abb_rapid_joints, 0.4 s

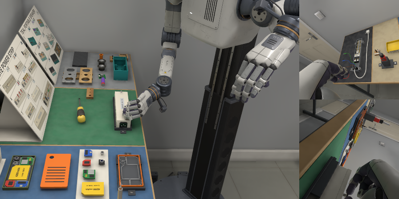R joints -23 20 -41 102 -90 -37 22, 377 -124 59, 80 -50 -33, 53 85 0, 0, tips 17 35 106, 19 54 108, 6 44 69, -10 41 61, -21 40 55. L joints -9 75 41 120 78 -89 19, 428 455 466, 0 0 -100, -100 0 0, 96, tips 15 12 123, 21 -106 124, 4 -106 125, -13 -107 122, -28 -104 102. Torso joints 879. Base. Camera 1131 881 846, -58 -65 -49, -78 62 10
T_ROB_R: MoveAbsJ [-22.9,19.7,-40.6,101.9,-89.8,-36.7,21.7], vmax, fine, tool0;
T_ROB_R: g_MoveTo 0.0;
T_ROB_R: Set_thumb [17.4,35.0,105.7];
T_ROB_R: Set_index [19.5,53.7,108.0];
T_ROB_R: Set_middle [6.3,44.0,68.6];
T_ROB_R: Set_ring [-9.7,40.9,61.2];
T_ROB_R: Set_little [-21.5,39.8,55.0];
T_ROB_L: MoveAbsJ [-9.4,74.8,40.6,119.6,77.7,-89.3,19.1], vmax, fine, tool0;
T_ROB_L: g_MoveTo 96.0;
T_ROB_L: Set_thumb [15.0,12.0,123.1];
T_ROB_L: Set_index [21.1,-105.6,124.2];
T_ROB_L: Set_middle [4.0,-106.2,125.3];
T_ROB_L: Set_ring [-12.6,-106.9,121.5];
T_ROB_L: Set_little [-28.2,-104.4,102.2];
Set_torso [879.3];
Set_base [0.0,0.0,0.0];

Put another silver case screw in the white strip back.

T_ROB_R: MoveAbsJ [-23.1,21.2,-37.4,109.1,-59.1,-33.2,2.7], vmax, fine, tool0;
T_ROB_R: Set_thumb [17.6,36.8,104.9];
T_ROB_R: Set_index [19.7,51.6,106.9];
T_ROB_R: Set_middle [6.2,44.2,69.2];
T_ROB_R: Set_ring [-9.8,41.0,61.2];
T_ROB_R: Set_little [-21.2,39.8,54.8];
T_ROB_L: MoveAbsJ [-9.4,75.0,40.5,119.6,77.7,-89.2,19.2], vmax, fine, tool0;
Set_base [0.0,0.1,0.0];
